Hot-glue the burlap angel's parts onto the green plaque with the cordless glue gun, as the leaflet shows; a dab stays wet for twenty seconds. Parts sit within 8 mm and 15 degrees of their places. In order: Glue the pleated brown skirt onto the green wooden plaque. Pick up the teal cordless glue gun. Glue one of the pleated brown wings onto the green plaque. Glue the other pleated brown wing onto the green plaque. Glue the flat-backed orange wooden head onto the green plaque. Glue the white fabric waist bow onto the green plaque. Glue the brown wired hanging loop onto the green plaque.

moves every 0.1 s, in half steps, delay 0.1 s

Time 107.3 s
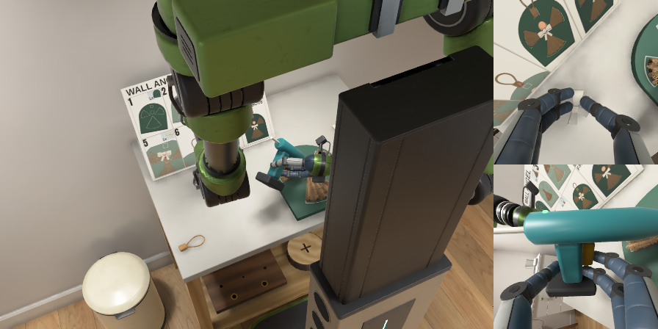C550 R508774475415542531550582528035t500471646i512531646m488515647e603706412 L469785500502599517589505455009t500515644i512489646m488489646e475709417

hold
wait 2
R502500498
hold
Rt500516495i500486496m500484493
R500498498t500527490i500477493m500476489
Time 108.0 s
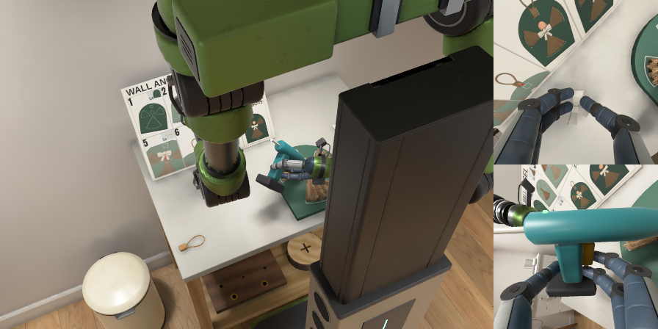C550 R508775475415542531550582528035t500471646i512531646m488515647e602706414 L469784500502599517589506455009t500515644i512489646m488489646e475709417

Rt500531487i500474492m500472486
Ri500477493
Rm500471485
Ri500481494m500470485
hold
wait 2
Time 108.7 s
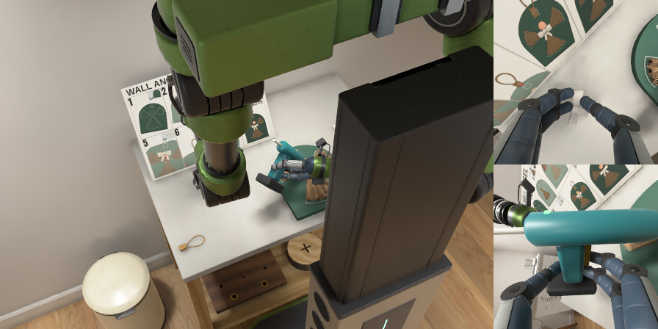C550 R508775475415542531550582528030t500473644i512525646m488515647e602706414 L469784500502599517589505455009t500515644i512489646m488489646e475709417

hold
R500498500
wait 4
Rt500524492i500486496m500476489
Rt500518495i500490497m500480491
Rt500515497i500492498m500482493
R500494498t500513497i500493498m500484493
